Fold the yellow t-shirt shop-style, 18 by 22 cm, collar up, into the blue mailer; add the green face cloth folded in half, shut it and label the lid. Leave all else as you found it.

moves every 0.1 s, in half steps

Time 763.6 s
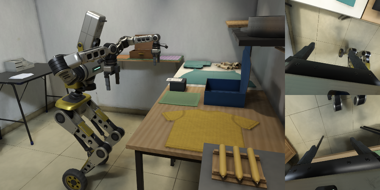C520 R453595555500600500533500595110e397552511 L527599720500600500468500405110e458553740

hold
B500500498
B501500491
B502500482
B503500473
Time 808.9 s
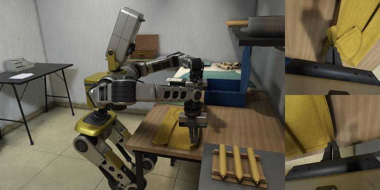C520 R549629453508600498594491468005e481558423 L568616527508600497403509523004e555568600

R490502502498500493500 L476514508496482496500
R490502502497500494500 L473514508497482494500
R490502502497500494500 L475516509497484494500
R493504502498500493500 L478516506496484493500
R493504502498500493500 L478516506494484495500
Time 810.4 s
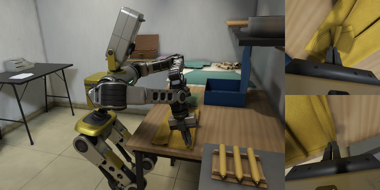C520 R543631454524597492592475469005e473559419 L553629532524597491405522480003e554572608

hold
hold
R496502502502500504500 L497500500502500504500
R490502502503500508500 L493500502505500510500
R490500502505500510500 L493502502506500511500
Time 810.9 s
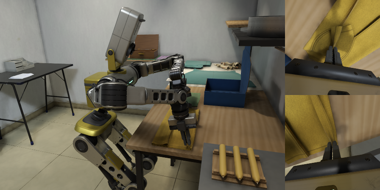C520 R542631455520598493593479469005e473559419 L552629533520598493404518481003e554572608

R492500503505500510510 L494502500505500510510
R496500502502500507509 L497500500500500506508
hold
R501500501500500500497
R500500500500500500493
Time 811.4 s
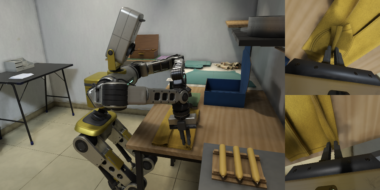C520 R542631455516599495593483468005e474559419 L551629533516598494403515481012e554573607

hold
R500500500500500500508
hold
hold
hold
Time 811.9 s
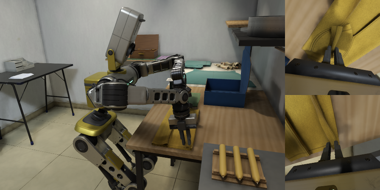C520 R542631455516599495593483468013e474559419 L551629533517598494403515481012e554573607

R500500500500500500514 L500500500501500501512
R500498500
hold
hold
R501500499500500500513 L500498500500500500512
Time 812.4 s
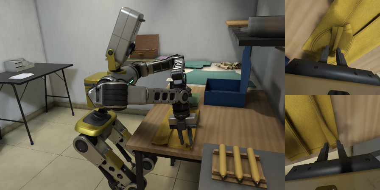C520 R542631455516599495593483468039e474559419 L551629533516599494403515481035e554573607

R503500500
R503498500 L500498500
hold
hold
hold
R499502501503500508500 L500504500503500508500
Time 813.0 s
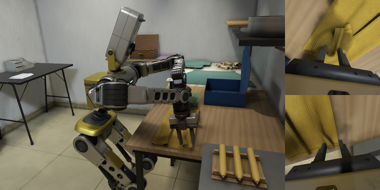C520 R542631455516599495593483468040e474559419 L551629533516599494403515481036e554572607

R496504502506500517500 L499508501506500517500
R496504502506500522500 L496508502508500521500e503502491
R496502502506500522500 L494504500508500521500e503500491
R496502502505500515500 L492502500505500515500
R493502502503500508500 L489502500503500511500
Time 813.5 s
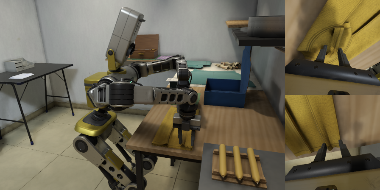C520 R541632455499600500595501468040e480560422 L550630533499600500402499481036e555573605

R489500503503500506500 L484500499502500507500
R486500503503500506500 L477500498502500507500
R482500505500500506500e497496500 L472500498503500508500
R479500508500500506500e496492502 L470500497503500508500
R479500508503500506500 L470500497503500506500
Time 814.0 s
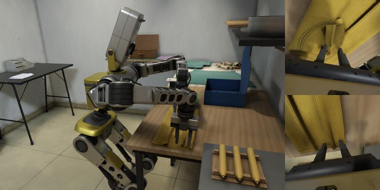C520 R537632457494600502594506468040e479559421 L544630533492600503402493481036e555574603

R478500506503500506500 L469498495503500506500
R476500508502500507500 L470498497502500507500
R478500509502500507500 L474500498503500508500
R479500508503500506500 L482500499503500508500
R480498506502498504500 L489498498502502507503
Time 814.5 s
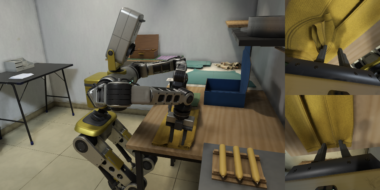C520 R531632459488599504594512468040e477559420 L537630532485599506403487481036e556575600

R483494506500488500500 L496494502499512501500
R488488507500478494503 L502488504496522499500
R490478510498472490500 L506480508494526497500
R492470514498472490503 L509472511494528495504
R492462517500472492500 L513466515494530495500
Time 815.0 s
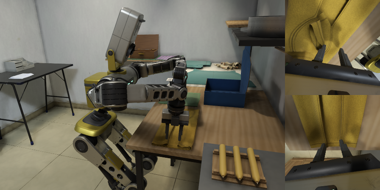C520 R527627461493600502599507487044e473558419 L537625533487599505401487500043e555574602

R494456519500472492500e487478502 L516460515496528496500e494478519
R494450521500472492500 L519458518496528496500e492476520
R495452520500472492500 L519458518496526496500
R498472511498482496500 L512474511497516497500
R497490503 L504492504500506500503
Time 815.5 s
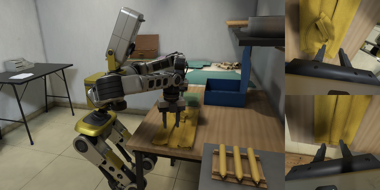C520 R526616466500600500599500511044e471553420 L541615537492600503403492524043e554569607

R500500500500500500500
hold
hold
hold
L518502492499514499491
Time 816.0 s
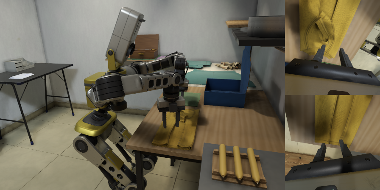C520 R526616466500600500599500511044e471553420 L542616537492600503404491526044e554569607

L536506487497530497481
R500500500 L542508484496536496500
L539510487496538496492
L536512487497538494500
L532514489498536496491
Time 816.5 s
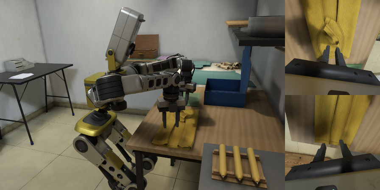C520 R526616466500600500599500511044e471553420 L553618534496600502418496557009e555572604

L528514491497536497500
L527516492496536496491
L521518492497536494500
L515518492498536496500e501504496
L511522494499534499500e501508499
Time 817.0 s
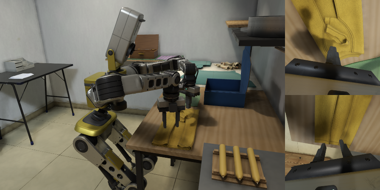C520 R526616466500600500599500511044e471553420 L558623532500600501442499581000e555575603

L510528495499532499500e501514499
L507534496499532499500e501516499
L504534493500530500500
L501528493500530500500
L500520494500528500500
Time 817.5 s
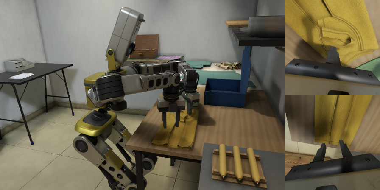C520 R526616466500600500599500511044e471553420 L560631530500600500468500595000e556579602

L496510493500518500500
L490504493
L480502492
L471502492
L466500490
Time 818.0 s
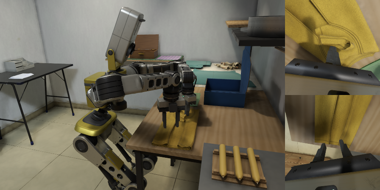C520 R526616466500600500599500511044e471553420 L555632528500600500473500596000e556580600

L463500490
L459500491
L457500493
L459500491
L460500493
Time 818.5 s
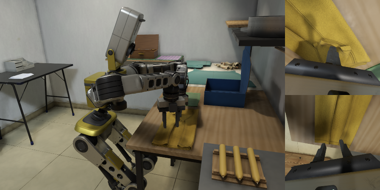C520 R526616466500600500599500511044e471553420 L544632526500600500473500596000e556580597

L466500495
L472500495e501492493
L479500496
L486498498500500500510
L494494500500504500507
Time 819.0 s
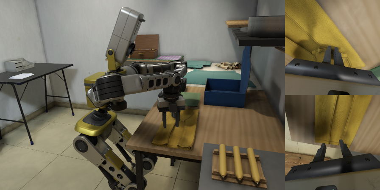C520 R526616466500600500599500511044e471553420 L537632525500600500473500596010e557579594

L500488500500510500500
L503478503500512500506
L503468506500512500511
L504458507500510500500
L503452508500510500505
